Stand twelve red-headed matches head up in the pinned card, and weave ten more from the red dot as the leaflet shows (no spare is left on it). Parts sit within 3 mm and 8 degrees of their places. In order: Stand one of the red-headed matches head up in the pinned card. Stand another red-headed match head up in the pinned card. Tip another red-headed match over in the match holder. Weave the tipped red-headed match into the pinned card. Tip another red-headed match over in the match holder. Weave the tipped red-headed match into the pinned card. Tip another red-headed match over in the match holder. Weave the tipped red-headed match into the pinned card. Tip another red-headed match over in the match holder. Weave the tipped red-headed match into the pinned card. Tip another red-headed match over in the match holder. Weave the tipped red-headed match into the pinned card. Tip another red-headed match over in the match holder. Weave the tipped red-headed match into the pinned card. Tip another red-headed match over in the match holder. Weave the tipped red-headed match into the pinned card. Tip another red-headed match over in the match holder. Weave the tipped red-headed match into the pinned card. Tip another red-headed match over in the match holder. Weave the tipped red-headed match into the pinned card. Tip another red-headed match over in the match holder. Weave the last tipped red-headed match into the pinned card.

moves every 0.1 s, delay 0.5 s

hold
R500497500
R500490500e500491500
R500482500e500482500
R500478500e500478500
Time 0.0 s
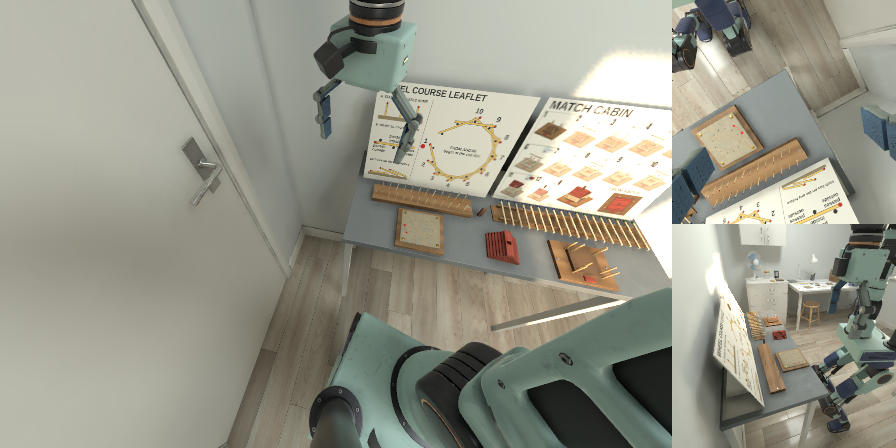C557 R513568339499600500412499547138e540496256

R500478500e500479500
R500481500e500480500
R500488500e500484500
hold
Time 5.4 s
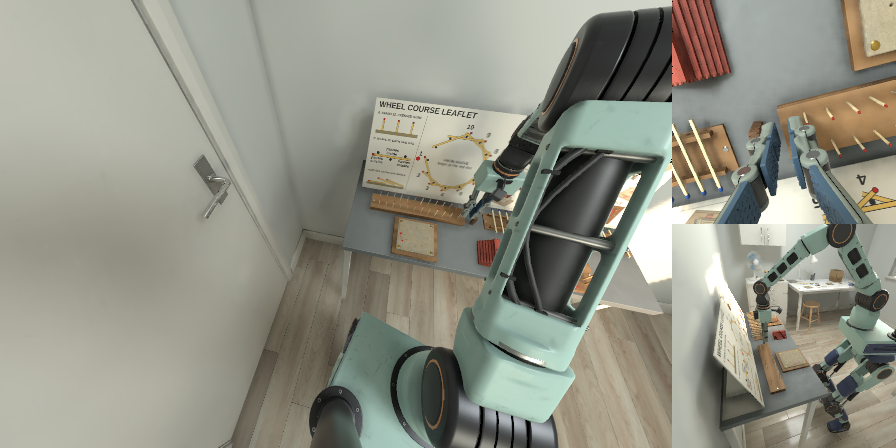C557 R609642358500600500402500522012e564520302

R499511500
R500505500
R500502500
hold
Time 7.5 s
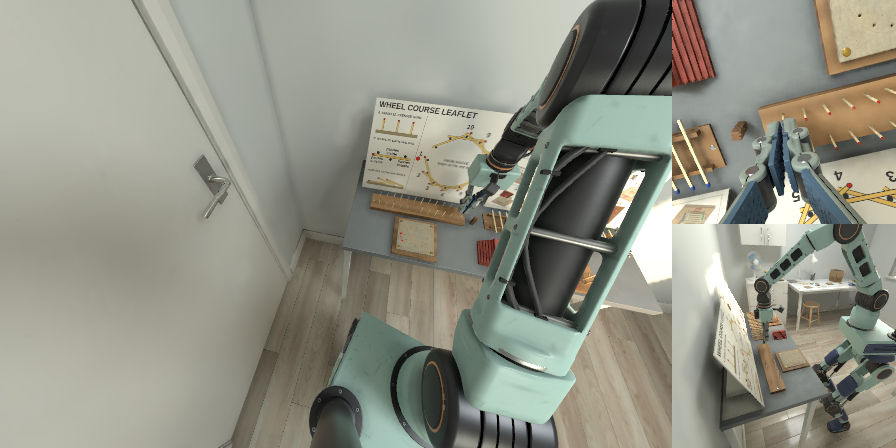C557 R603637359500600501402500522001e560517299

R450500485
R450501485
R453503485500500501500
R460506488
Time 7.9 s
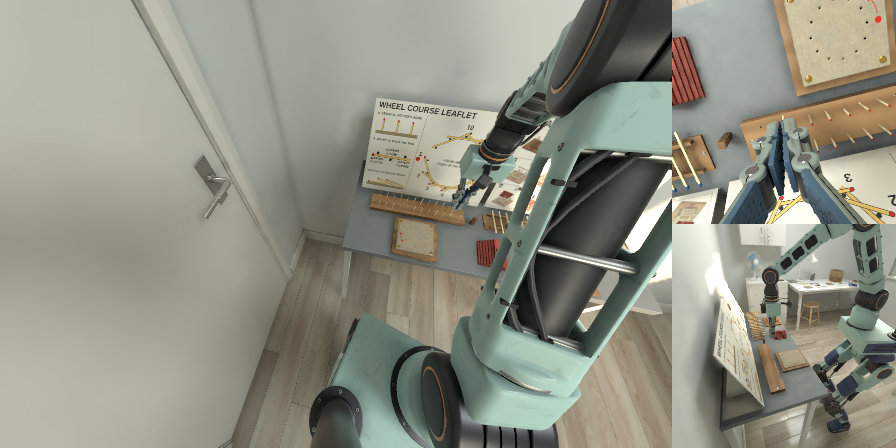C557 R586630354501600500402500522001e551509291

R474513492
R488520496
R497519499
R499512500
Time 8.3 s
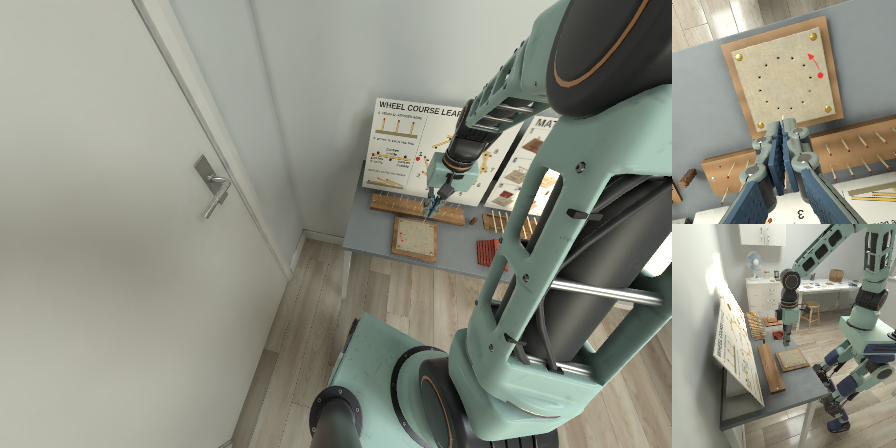C557 R565630347501600501402500522001e543504282

R500507500
hold
R501501500
hold
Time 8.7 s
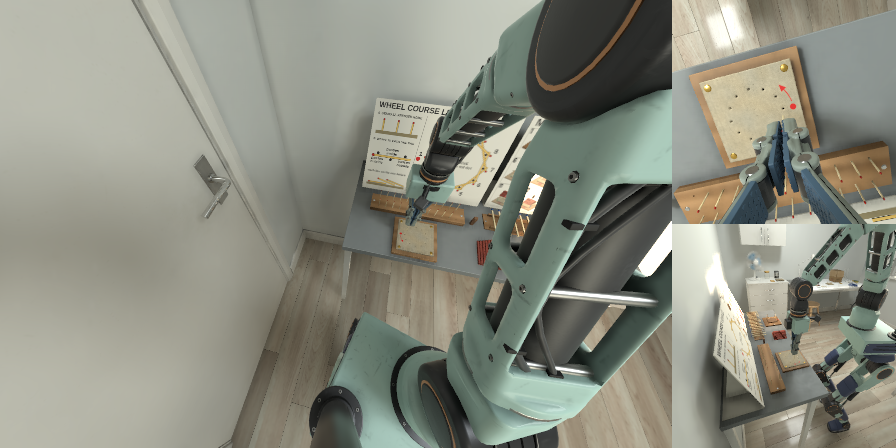C557 R557636344500600500402500522001e541504283

hold
hold
R500502500
R500505499
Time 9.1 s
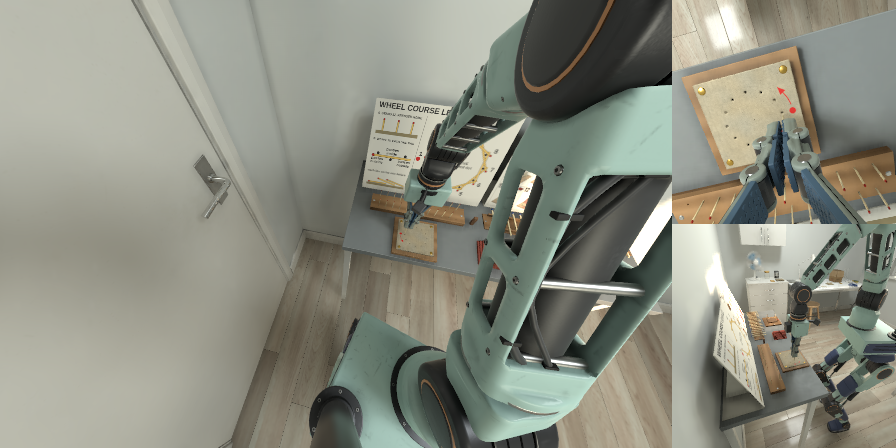C557 R557639344500600500403500522001e541506285

R500505499
R500503500
R500501500
hold
hold
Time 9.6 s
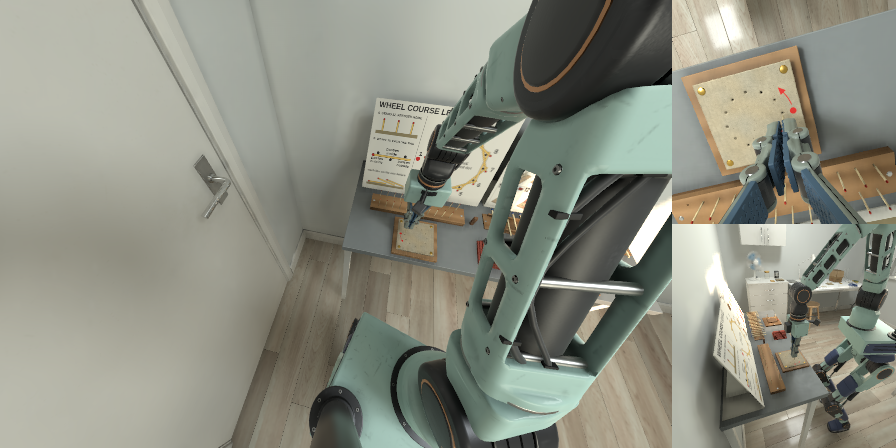C557 R558640344500600500403500522001e541506286

R500501500
R500502500
R500503500
R500504500
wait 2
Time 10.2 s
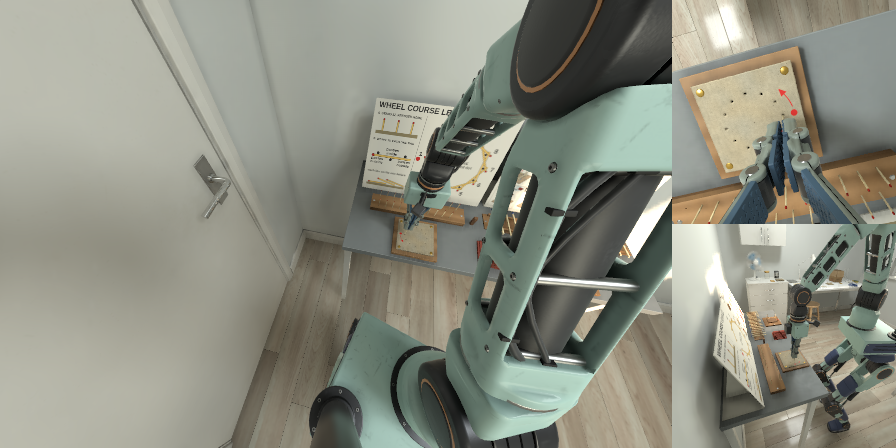C557 R558641344500600500403500522001e541506286

R500501500
R500498500
R500497499
hold
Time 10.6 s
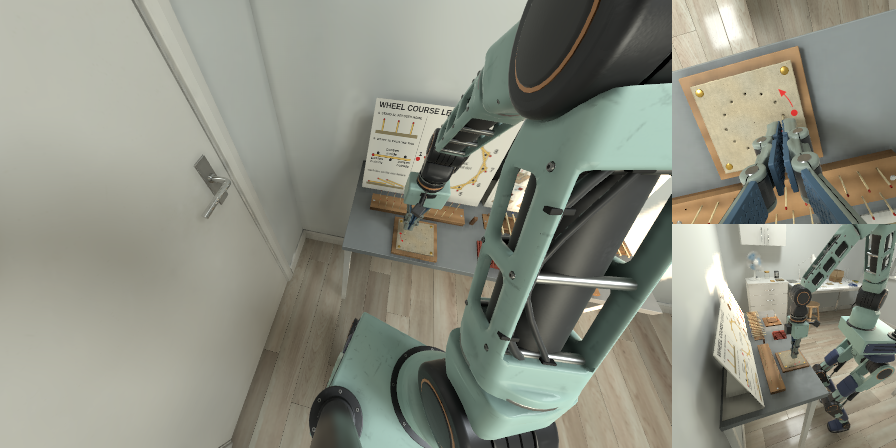C557 R558641344500600500403500522001e541507287

hold
hold
hold
R499502500
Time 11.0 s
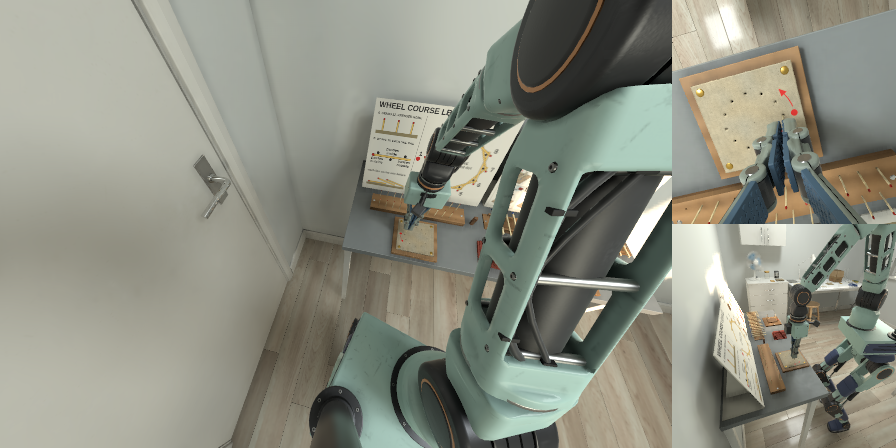C557 R558641344500600500403500522001e541506286

R499503500
R500503500
hold
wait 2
R500502500
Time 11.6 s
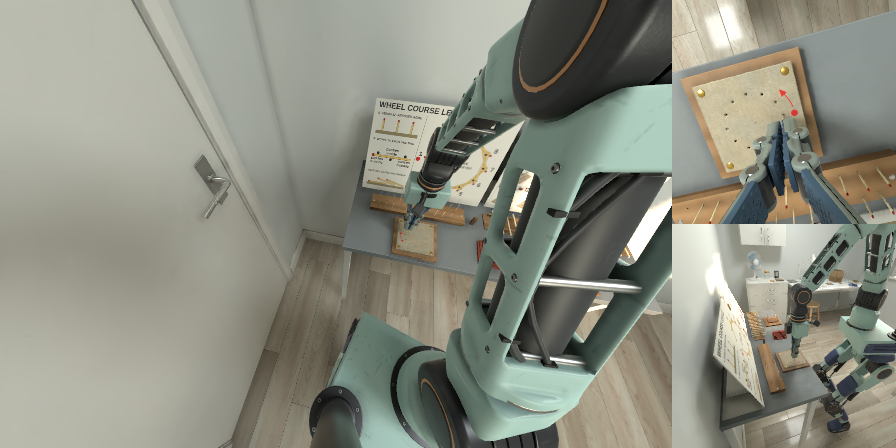C557 R557641344500600500403500522001e541506286

R500504500
R500505500
R500504500
hold
R500503500
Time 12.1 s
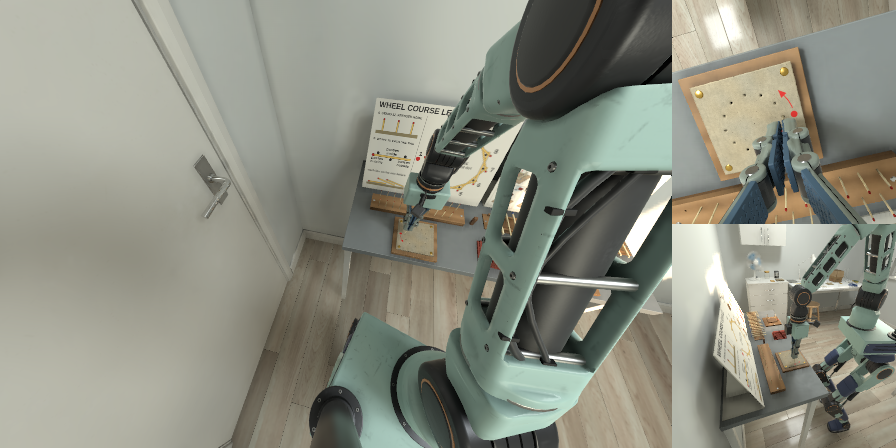C557 R557642344500600500403500522001e541506287

hold
hold
R500500500
hold
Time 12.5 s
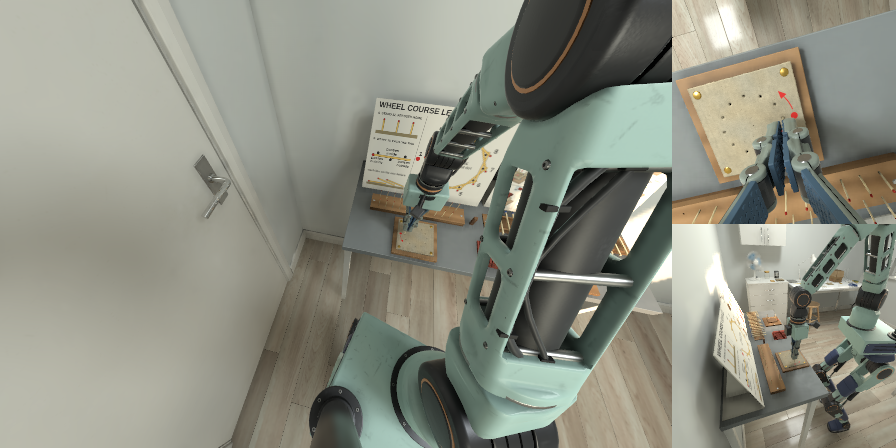C557 R557643344500600500403500522001e541507288

hold
hold
R500500500500500500510
R500500500500500500506
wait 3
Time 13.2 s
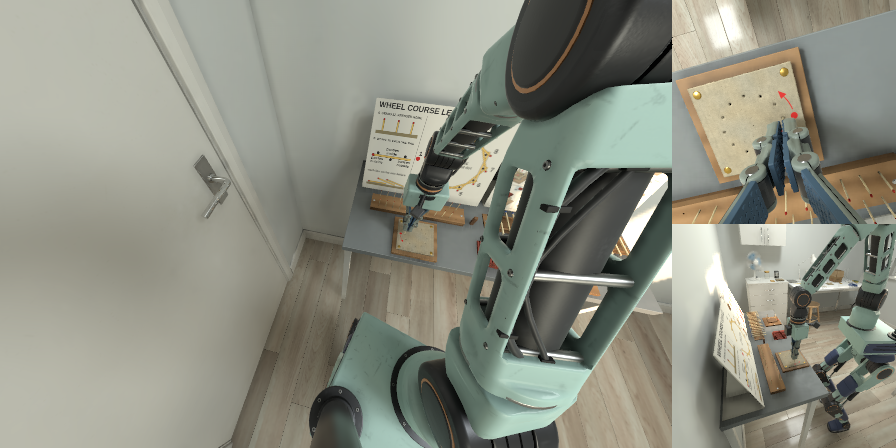C557 R557643344500600500403500522001e541507288

hold
R500493500
R503486501
R517485507
